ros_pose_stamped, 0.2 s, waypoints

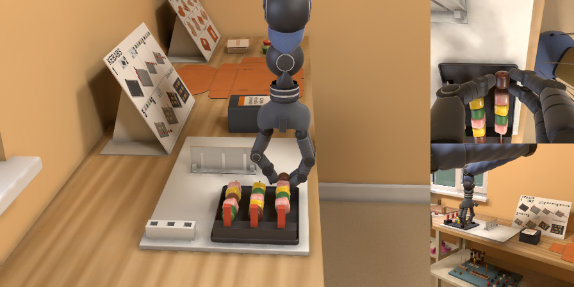R 527 88 63, 0 1 -100, -96 -27 0, 22, tips 0 -23 176, 15 21 178, -15 21 178. Base. Camera 147 1182 651, 41 -82 -40, -90 -43 -4
pose: {position: {x: 0.5273, y: 0.0884, z: 0.0627}, orientation: {x: -0.796, y: 0.605, z: 0.001, w: 0.003}}
gripper: {position: 0.0215}
thumb: {thumb_x: 0.0000, thumb_y: -0.0226, thumb_z: 0.1761}
index: {index_x: 0.0152, index_y: 0.0214, index_z: 0.1776}
middle: {middle_x: -0.0152, middle_y: 0.0215, middle_z: 0.1779}
base: {forward: 0.0000, left: 0.0000, turn_left: 0.000}

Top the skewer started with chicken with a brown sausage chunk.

pose: {position: {x: 0.5259, y: 0.0942, z: 0.0637}, orientation: {x: -0.796, y: 0.605, z: 0.001, w: 0.003}}
gripper: {position: 0.0069}
thumb: {thumb_x: 0.0000, thumb_y: -0.0098, thumb_z: 0.1716}
index: {index_x: 0.0152, index_y: 0.0116, index_z: 0.1742}
middle: {middle_x: -0.0152, middle_y: 0.0107, middle_z: 0.1743}
